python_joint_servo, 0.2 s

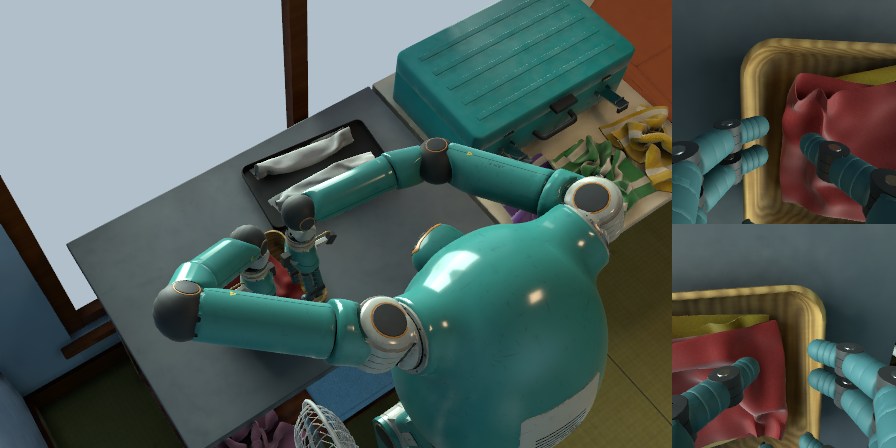R joints 91 -3 -72 67 84 -85 -98, 327 214 864, -16 8 -98, -99 -8 15, 34, tips 0 -26 145, 12 25 147, -12 25 147. L joints 105 84 -120 124 -85 58 58, 321 312 863, -14 -1 -99, 99 8 -14, 22, tips 0 20 145, 12 -19 147, -12 -19 147. Torso joints 476. Base. Camera -393 620 2466, 43 -29 -85, -53 -85 2
right.servo_j([1.583, -0.058, -1.254, 1.166, 1.461, -1.482, -1.708])
right.gripper.move(0.034)
right.move_thumb(0.000, -0.026, 0.145)
right.move_index(0.012, 0.025, 0.147)
right.move_middle(-0.012, 0.025, 0.147)
left.servo_j([1.828, 1.461, -2.086, 2.170, -1.479, 1.013, 1.006])
left.gripper.move(0.022)
left.move_thumb(0.000, 0.020, 0.145)
left.move_index(0.012, -0.019, 0.147)
left.move_middle(-0.012, -0.019, 0.147)
torso.move(0.476)
base.move(0.000, 0.000, 0.000)

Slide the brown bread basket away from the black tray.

right.servo_j([1.593, 0.026, -1.229, 1.304, 1.468, -1.519, -1.628])
right.gripper.move(0.060)
right.move_thumb(0.000, -0.039, 0.145)
right.move_index(0.012, 0.038, 0.147)
right.move_middle(-0.012, 0.038, 0.147)
left.servo_j([1.862, 1.502, -2.072, 2.210, -1.474, 1.050, 0.991])
left.gripper.move(0.024)
left.move_thumb(0.000, 0.021, 0.145)
left.move_index(0.012, -0.020, 0.147)
left.move_middle(-0.012, -0.020, 0.147)
